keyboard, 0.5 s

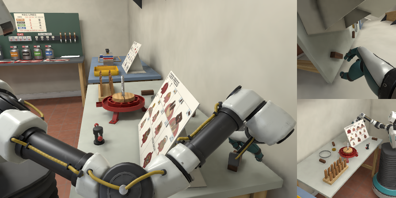R 296 356 543, 52 81 28, -43 -4 90, 46, tips 15 16 125, 24 77 126, 6 77 125, -10 40 66, -22 39 59. Base. Camera 454, 0 33 94, 100 0 0

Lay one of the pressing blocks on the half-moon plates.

> f7 s1
